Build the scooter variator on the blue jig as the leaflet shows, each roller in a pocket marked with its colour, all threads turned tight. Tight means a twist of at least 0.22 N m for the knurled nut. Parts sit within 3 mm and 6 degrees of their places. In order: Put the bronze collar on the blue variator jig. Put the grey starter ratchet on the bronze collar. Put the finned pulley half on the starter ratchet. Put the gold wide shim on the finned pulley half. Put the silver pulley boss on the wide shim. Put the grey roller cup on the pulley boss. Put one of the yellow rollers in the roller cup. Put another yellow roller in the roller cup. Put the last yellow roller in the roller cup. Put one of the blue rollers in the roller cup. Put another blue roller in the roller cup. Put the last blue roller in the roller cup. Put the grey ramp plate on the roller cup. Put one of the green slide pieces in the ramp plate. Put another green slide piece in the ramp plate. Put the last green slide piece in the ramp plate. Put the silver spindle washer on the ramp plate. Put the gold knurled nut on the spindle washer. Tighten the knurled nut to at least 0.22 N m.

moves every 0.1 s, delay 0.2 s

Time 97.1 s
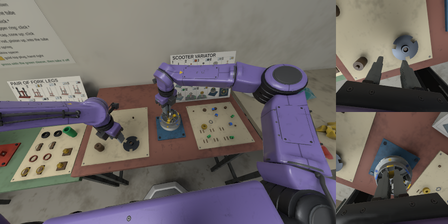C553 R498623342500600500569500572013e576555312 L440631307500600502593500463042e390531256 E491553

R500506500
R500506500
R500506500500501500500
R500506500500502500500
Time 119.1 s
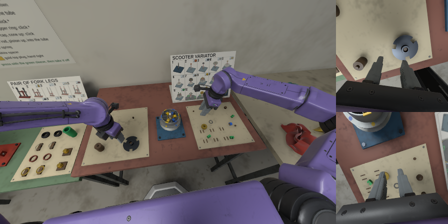C553 R548628344481598501505500600028e618564287 L440631307500600502593500463042e390531256 E491553

R546514498498538494500
R547513498497538494500
R547513497497538494500
R547513498496538495500
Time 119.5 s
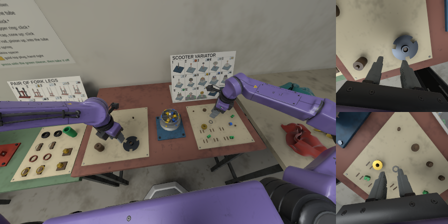C553 R564633344489599506550500587028e624568278 L440631307500600502593500463042e390531256 E491553

R546513497496538496500
R543512497495536497500
R538511497496532497500
R532509498496526497500
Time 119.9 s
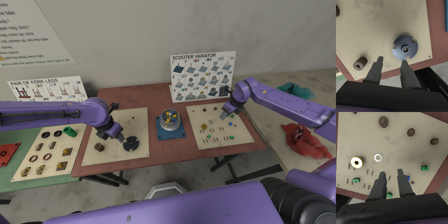C553 R581638343496600505583500555028e628571271 L440631307500600502593500463042e390531256 E491553

R525508498497521498500
R517505499498515499500
R511503499498510499500
hold
